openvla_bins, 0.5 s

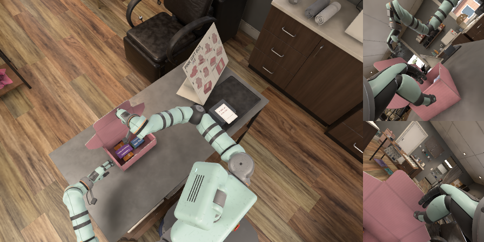R -271 -9 1064, -26 19 95, -64 -77 -3, 17, tips 13 24 104, 17 53 105, 3 55 105. L -354 236 1154, 32 -6 94, -49 84 22, 40, tips 13 -13 105, 18 -65 105, 3 -65 105. Base. Camera 1252, 4 -46 -89

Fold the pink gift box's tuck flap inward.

97 88 123 134 116 133 60 128 126 129 128 129 128 128 129 129 142 128 147 139 136 124 125 128 128 128 128 128 128 128 128 128 128 128 128
